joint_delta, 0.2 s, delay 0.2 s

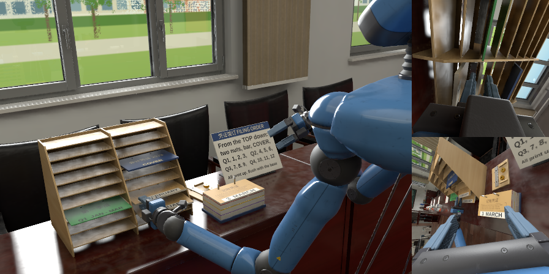R joints 4 32 121 50 -105 -150, 589 -87 1031, 49 70 -51, 25 -68 -69, 94. L joints 26 18 86 64 -30 30, 721 419 871, 100 0 0, 0 0 100, 20. Torso joints 501. Base. Camera -483 953 1509, 79 -53 -30, -57 -82 -3

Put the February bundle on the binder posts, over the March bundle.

L493521470506510491500 B500500500
